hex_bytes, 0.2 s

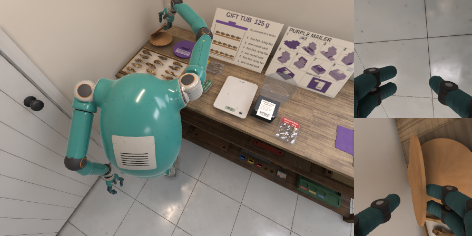R -120 755 1216, -44 80 42, 58 60 -55, 31, tips 0 -25 145, 12 23 147, -12 23 147. L -455 1338 221, 10 95 -31, 64 17 75, 39, tips 0 29 146, 12 -28 146, -12 -28 146. Base. Camera 1678, -2 86 51, 100 3 0

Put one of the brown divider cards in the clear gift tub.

7F775E82680B7FC801C1A800800800800800800800800800800800800800800800AEF800800800800800800800800800800800800
